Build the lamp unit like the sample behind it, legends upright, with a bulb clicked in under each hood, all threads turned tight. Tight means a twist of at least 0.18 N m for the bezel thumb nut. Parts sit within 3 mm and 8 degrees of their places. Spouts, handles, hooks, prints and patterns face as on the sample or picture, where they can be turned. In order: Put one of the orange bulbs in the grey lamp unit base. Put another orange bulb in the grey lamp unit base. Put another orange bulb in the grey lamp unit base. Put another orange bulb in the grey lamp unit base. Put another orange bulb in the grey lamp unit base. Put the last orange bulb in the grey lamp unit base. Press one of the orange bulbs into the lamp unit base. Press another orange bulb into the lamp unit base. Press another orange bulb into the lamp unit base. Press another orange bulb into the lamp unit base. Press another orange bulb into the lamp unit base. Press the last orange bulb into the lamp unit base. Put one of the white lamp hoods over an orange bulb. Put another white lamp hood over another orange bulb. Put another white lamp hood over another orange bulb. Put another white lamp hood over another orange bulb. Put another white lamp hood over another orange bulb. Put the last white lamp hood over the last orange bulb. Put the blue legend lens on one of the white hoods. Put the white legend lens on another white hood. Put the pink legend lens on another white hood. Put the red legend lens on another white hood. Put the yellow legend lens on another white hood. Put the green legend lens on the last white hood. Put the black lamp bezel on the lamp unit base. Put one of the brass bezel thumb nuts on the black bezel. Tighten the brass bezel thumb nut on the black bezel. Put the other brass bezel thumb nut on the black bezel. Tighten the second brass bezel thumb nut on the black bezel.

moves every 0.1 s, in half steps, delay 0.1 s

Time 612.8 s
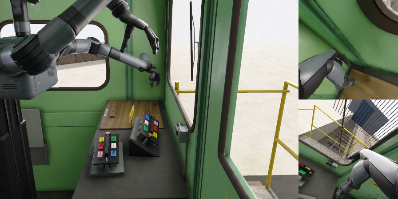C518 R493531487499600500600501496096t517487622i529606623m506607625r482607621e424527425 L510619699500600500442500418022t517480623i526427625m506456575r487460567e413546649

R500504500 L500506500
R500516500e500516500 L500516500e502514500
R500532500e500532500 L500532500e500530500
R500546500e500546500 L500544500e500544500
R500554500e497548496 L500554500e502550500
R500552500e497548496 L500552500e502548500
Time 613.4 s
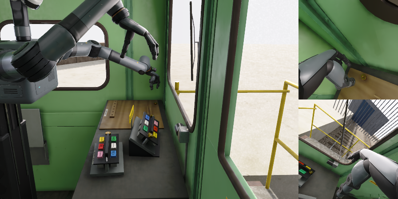C518 R493539487499600500600501496096t517487622i529606623m506607625r482607621e424536424 L510627699500600500442500418022t517480623i526427625m506456575r487460567e413555649

R500548498e500546498 L500546500e500546500
R498540498e500542500 L500540500e500542500
R498542500e500542500 L500542498e500542500
R500542500e500542500 L500542500e500542500
R500542500e500542500 L500542500e500542500
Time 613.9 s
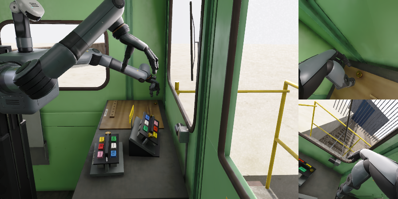C518 R493552487500600500600500496096t517487622i529606623m506607625r482607621e424547424 L510639699500600500442500418022t517480623i526427625m506456575r487460567e414567649

R500532500e502538502 L500534500e498538502
R500518500e503528504 L500518500e496526503
hold
R498500500
hold
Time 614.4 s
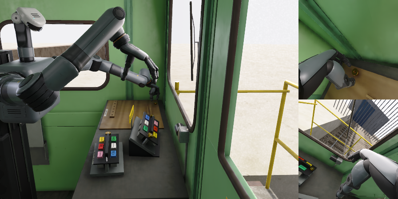C518 R493557487499600500600501496096t517487622i529606623m506607625r482607621e424553425 L510645699500600500442500418022t517480623i526427625m506456575r487460567e413572649

hold
hold
L506508499
L510514500
L510520500
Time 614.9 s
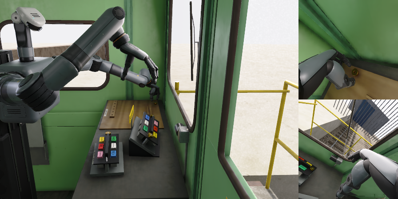C518 R493557487499600500600501496096t517487622i529606623m506607625r482607621e424553425 L511647699500600500442500418022t517480623i526427625m506456575r487460567e415574648

L508522501502498498500
L504524499
L500520500
L500516500
L500512500
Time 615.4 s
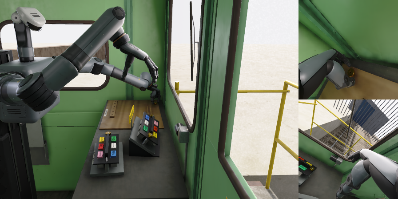C518 R493557487499600500600501496096t517487622i529606623m506607625r482607621e424553425 L512652699501600500443501418022t517480623i526427625m506456575r487460567e417577647

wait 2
L500500500
hold
Lt500498500i500502500
Lt500496500i500504500
Li500504500
Lt500496500i500504500
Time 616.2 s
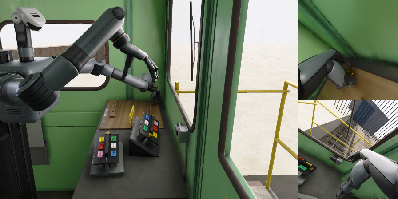C518 R493557487499600500600501496096t517487622i529606623m506607625r482607621e424553425 L512653699501600500443501418019t517479623i526429625m506456575r487460567e417578646

Lt500497500i500504500
Lt500497500i500504500
Lt500497500i500504500
Lt500496500i500504500
Lt500499500i500501500
Lt501495499i500505498m500500499r500500499
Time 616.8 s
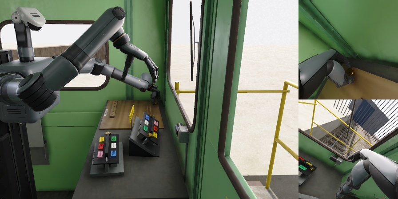C518 R493557487499600500600501496096t517487622i529606623m506607625r482607621e424553425 L512653699501600500443501418012t517474624i525435625m506456575r487460567e417578646

Lt501490498i499510497m500500497r500500497
Lt501487497i499513496
L498498498i499513496m500500497r500500497
L496484490t502486496i499514495m500500497r500500497
L495468479t503485496m500500497r500500497
